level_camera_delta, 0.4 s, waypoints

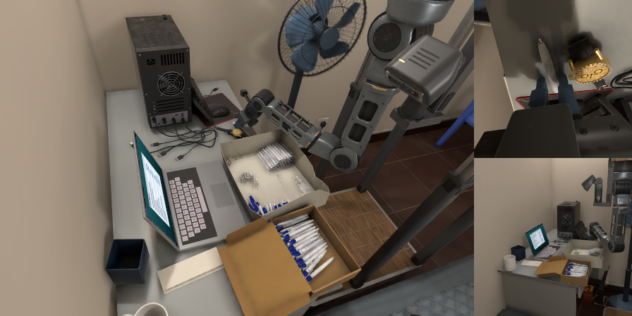R 77 805 985, -33 87 38, -75 0 -66, 19. Camera 823, 6 72 69, 100 -8 0

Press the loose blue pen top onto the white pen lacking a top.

R500501499500500500489
